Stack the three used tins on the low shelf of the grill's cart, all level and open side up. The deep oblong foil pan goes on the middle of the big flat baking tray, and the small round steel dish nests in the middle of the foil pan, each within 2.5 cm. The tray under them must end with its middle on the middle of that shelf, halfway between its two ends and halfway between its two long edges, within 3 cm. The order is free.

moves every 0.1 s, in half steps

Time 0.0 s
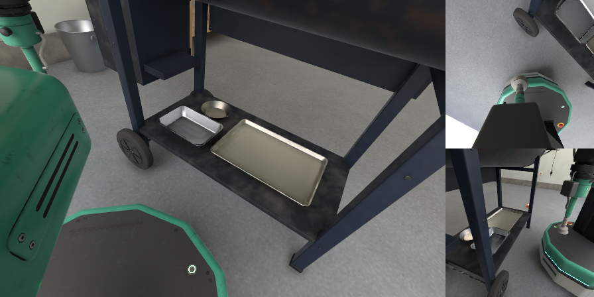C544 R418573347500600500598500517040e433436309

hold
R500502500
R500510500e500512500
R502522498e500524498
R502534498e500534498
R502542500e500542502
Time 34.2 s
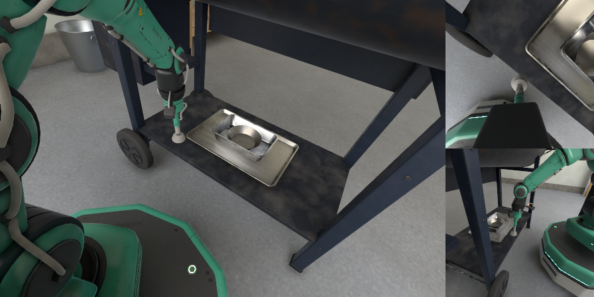C544 R476619378503600508598495517040e459505309

hold
hold
hold
hold
hold
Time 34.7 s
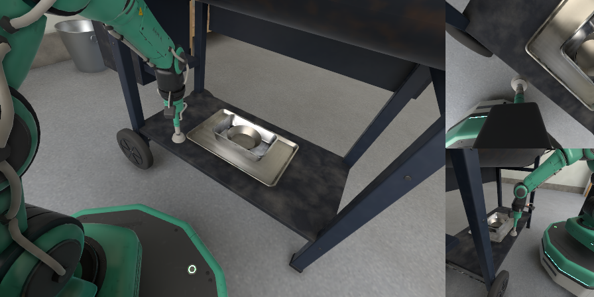C544 R476620378503600508598495517040e459505309

hold
hold
hold
hold
hold
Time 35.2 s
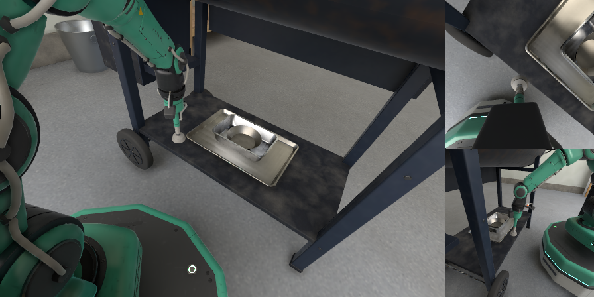C544 R476620378503600508598495517040e459505309

done
